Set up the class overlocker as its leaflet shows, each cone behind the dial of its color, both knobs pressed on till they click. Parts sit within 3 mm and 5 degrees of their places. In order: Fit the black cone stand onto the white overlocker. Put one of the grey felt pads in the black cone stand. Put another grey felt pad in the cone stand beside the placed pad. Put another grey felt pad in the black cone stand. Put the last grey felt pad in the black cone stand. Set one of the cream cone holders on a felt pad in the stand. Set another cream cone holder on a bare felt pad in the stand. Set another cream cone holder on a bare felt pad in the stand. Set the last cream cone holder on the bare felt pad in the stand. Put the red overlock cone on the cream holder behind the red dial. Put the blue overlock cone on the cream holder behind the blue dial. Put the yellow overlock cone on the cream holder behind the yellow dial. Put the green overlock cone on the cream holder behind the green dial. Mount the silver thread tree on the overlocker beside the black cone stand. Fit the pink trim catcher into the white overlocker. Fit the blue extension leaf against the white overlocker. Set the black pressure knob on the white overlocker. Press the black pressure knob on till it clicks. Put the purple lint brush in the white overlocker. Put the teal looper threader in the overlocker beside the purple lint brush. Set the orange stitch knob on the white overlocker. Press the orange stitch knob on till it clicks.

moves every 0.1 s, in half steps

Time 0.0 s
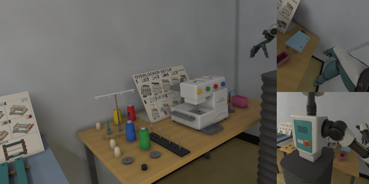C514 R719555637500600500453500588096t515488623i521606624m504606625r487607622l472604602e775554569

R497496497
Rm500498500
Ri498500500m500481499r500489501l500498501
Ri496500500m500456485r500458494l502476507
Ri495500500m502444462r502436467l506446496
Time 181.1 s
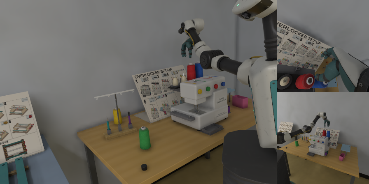C514 R575538609498600505472494596067t515506624i524588626m506588626r490540566l479539560e586537520

B535500561
B541500570
B544501575
B544501576
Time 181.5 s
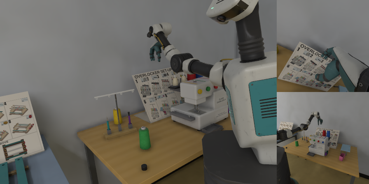C514 R518538606498600505454495589067t515506624i524588626m506588626r490540566l479539560e547537520

B543501575
B540500571
B537500564
B530499552
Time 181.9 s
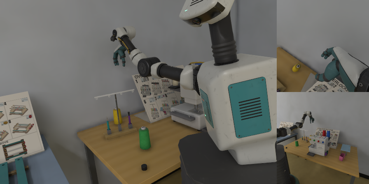C514 R460538590497600504437495578067t515506625i524588626m506588626r490540566l479539560e507537512

B523499539
B514500525
hold
hold
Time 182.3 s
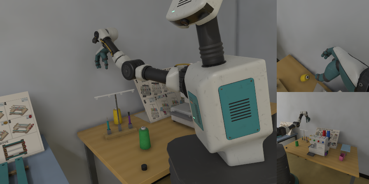C514 R439538581497600504431495572067t515506625i524588626m506588626r490540566l479539560e492537507

hold
hold
hold
hold
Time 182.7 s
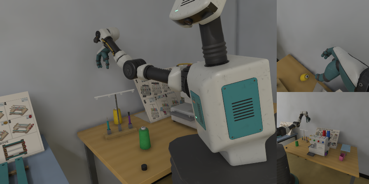C514 R440538581497600504431495572067t515506625i524588626m506588626r490540566l479539560e492537507

hold
hold
hold
hold
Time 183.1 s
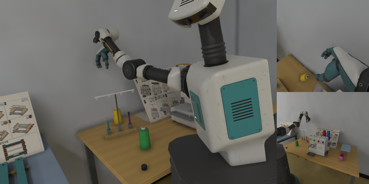C514 R440538581497600504431495572067t515506625i524588626m506588626r490540566l479539560e492537507

hold
R501512499500496500500
R500530503499490499500
R500560511499484499500
